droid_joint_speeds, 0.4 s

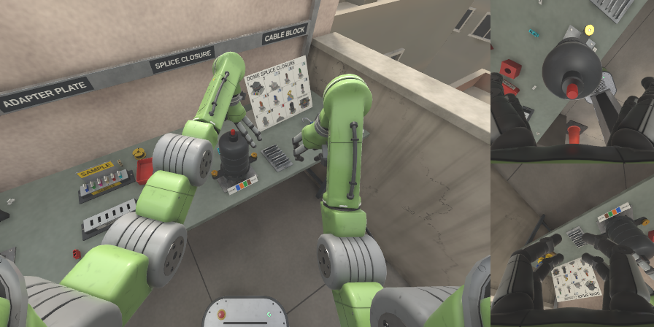R joints -1 -18 93 59 71 -162 -18, 521 -195 1136, 29 -1 -96, -1 100 -1, 30, tips 18 -23 146, 18 23 146, -18 23 146, -18 -23 146. L joints -15 51 38 14 47 -130 122, 667 45 1069, -1 0 -100, -50 -87 1, 126, tips 18 101 127, 18 -102 129, -18 -98 133, -18 98 133. Torso joints 774. Base. Head 0 52. Camera 111 -1 1613, 61 0 -79, 0 -100 0

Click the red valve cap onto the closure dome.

[0.00, 0.01, -0.01, 0.00, 0.00, 0.00, 0.00, 0.76, 0.000, 0.000, 0.000, 0.000, 0.000, 0.000, 0.000, 0.000, 0.000, 0.000, 0.000, 0.000, 0.00, -0.06, -0.18, 0.09, -0.15, 0.24, -0.15, 0.00, 0.000, 0.000, 0.000, 0.000, 0.000, 0.000, 0.000, 0.000, 0.000, 0.000, 0.000, 0.000, 0.000, 0.000, 0.000, 0.000, 0.00, 0.00]
